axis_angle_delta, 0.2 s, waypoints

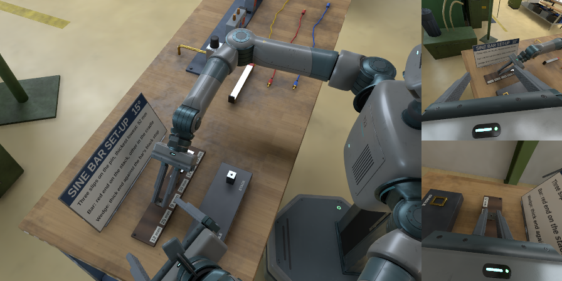R 705 134 922, 27 73 -63, 94 -34 0, 23. L 641 329 1203, 53 -60 -60, -59 -77 24, 128. Base. Camera 519 554 1834, 5 -58 -81, -100 -8 0

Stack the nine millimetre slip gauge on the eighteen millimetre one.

right position: -5.3 -2.4 3.2; rotation: -0.03 -0.19 0.98 0.1; gripper: 0.0
left position: 0.0 0.0 0.0; rotation: 0.92 -0.35 0.17 0.1
